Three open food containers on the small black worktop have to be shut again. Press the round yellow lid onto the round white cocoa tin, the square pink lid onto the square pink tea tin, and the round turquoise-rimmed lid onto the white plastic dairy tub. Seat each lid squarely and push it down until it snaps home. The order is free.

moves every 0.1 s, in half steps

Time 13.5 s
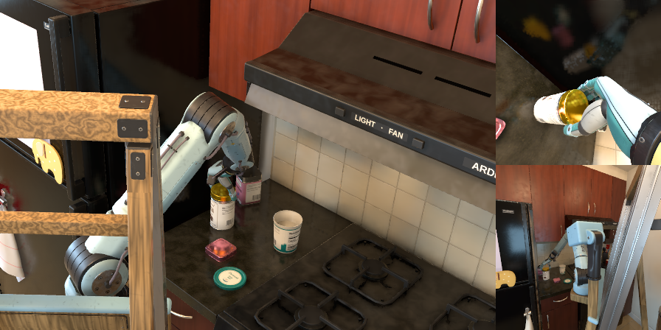C530 R496772675521595522431499572078t515502625i521596626m504595625r488591622l472592608e488660576

hold
R499502497
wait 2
Rt500509501i500494501m500496500
R499498497t500499500i500499500m500499500
Ri500501500m500501500r500501500l500501500
R499492497
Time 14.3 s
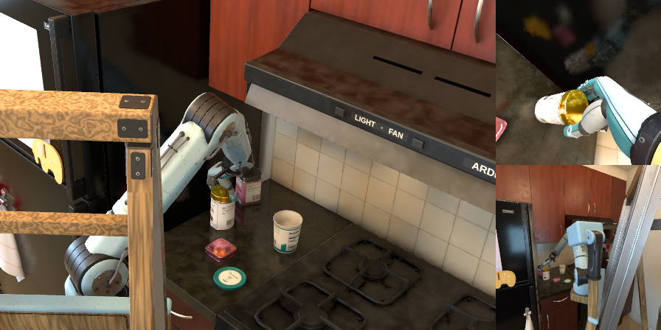C530 R496773675521595521431499572081t514500625i521596626m504595626r488591622l472592608e488661576

R499472497t501500500i500501500m500501500r500502500l500501500e478482501
R498452499t500499500m500501500r500502500l500501499e467472496
R496452505501498503500i500500501m500501500r500502500l500502499
R497468509503498503500t501500500i500500499m500499500r500498500l500499501
R497488509t501505500i500496500m500495500r500494500l500497501
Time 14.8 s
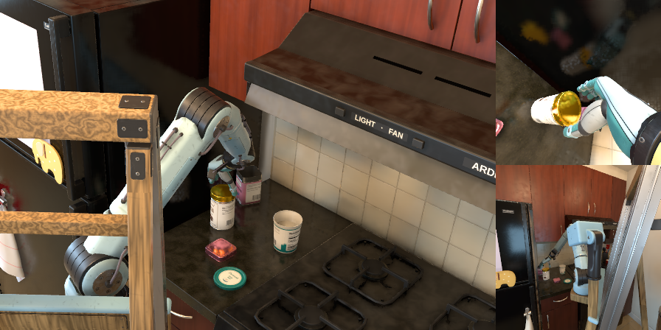C530 R496767675520595522430498572084t514499625i521598626m504597626r488593622l473592608e485657576

R498498506t501508500i500493499m500491500r500491500l500495501
R497502501t500510500i500491500m500490500r500495500l500495501
Rt500509500i500490500m500489500r500495500l500495500
Rt500503500i500490500m500495500r500496500
R499502497t500502500i500497500m500496500l500498500
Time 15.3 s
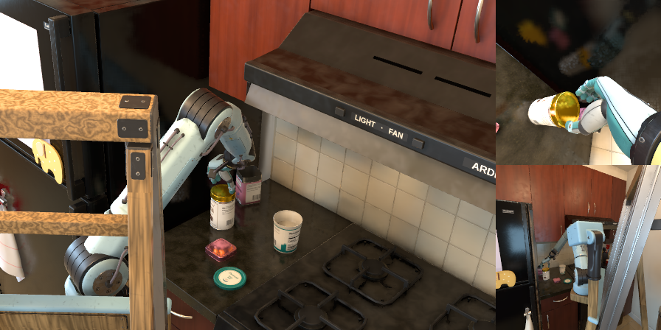C530 R496767676519595523430497571058t515511625i521584626m504583626r488583622l473584609e485658576

Rt500502500i500497500
R499502497t500506500m500497500
Rt500499500i500499500m500499500
R496502499t500502500i500498500m500499500
Rt500499500i500499500m500501500
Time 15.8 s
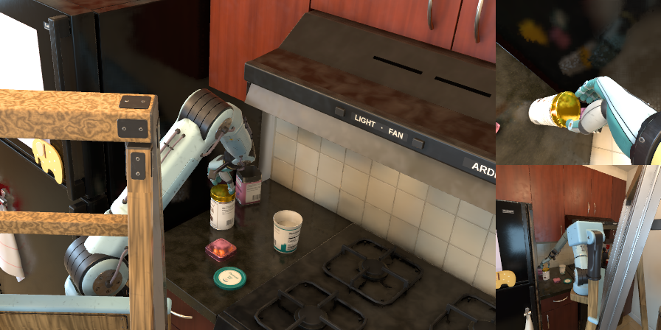C530 R496768676519595523430497571053t515513625i521581626m504581626r488582622l473584609e486658576

R498502499
R499506497t500499500
R499512497
R499512497
R499512497499500502500i501501500
Rt501499500
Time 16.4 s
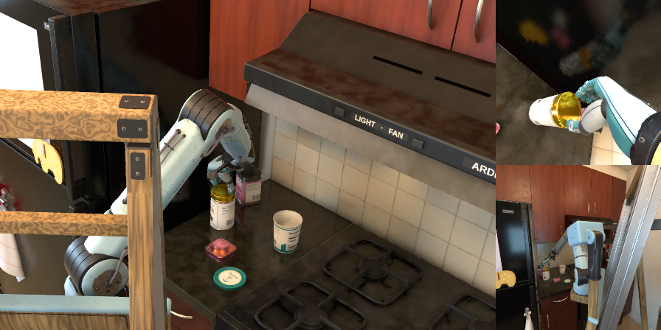C530 R496768676520595523430497571053t514513625i520581626m504582626r488582622l473584609e486659576

hold
Ri501501500
hold
R501516498t502498500
R501526498t503498500
R501534498i502501500
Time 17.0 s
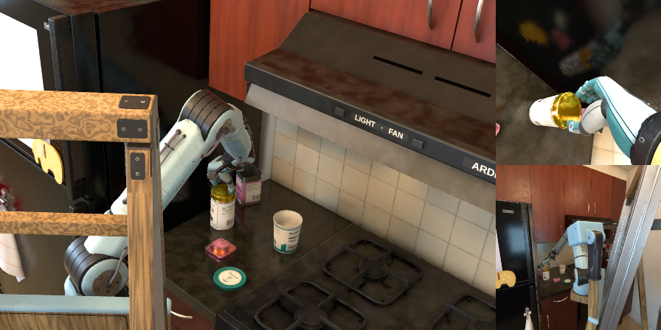C530 R496768676519595523430497571054t513512624i520580625m504582626r488582622l473584609e486659576

R501542498i502502500
R501548498t504499500
R501552498t505499501
R503552499
R503552499i503503502
Rt507500502
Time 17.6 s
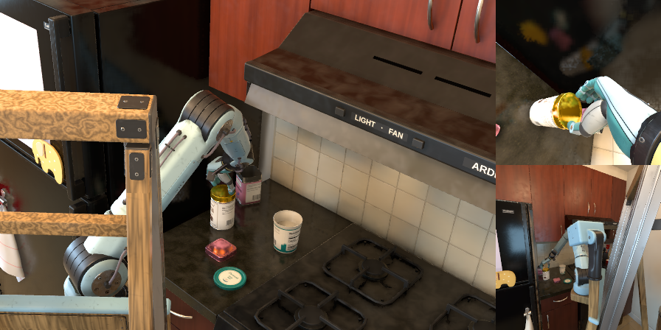C530 R495769676520595524430497572054t512511623i520580624m504582626r488582622l473584609e487659577

Rt508501502
Rt509501502i504504502
Rt510501502
R504548500i505505502
R504522500t511501501
R503492497t511501501
R506472485t511500501i504505501
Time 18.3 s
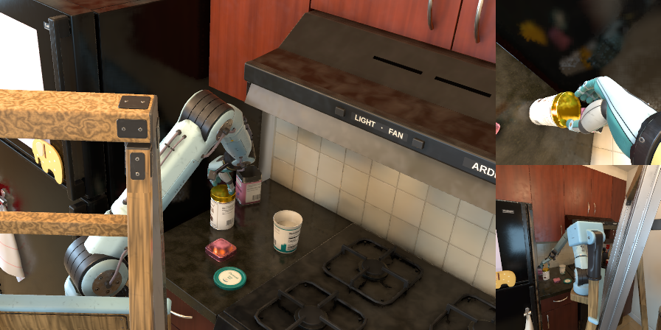C530 R496768676519595523430497572053t514514625i522581626m504582626r488582622l473584609e486659576

R506456468499504504500t510499500
R512456434497508503500t503499499i499499499
R517470402496510505500t494494499i497502499m500505500r500505500l501502500
R523492381496512505500t492491499i497506499m500508500r500509500l501505500e489462426
R525508371495512507500t494489500i498509500m500510500r500511500l500507499
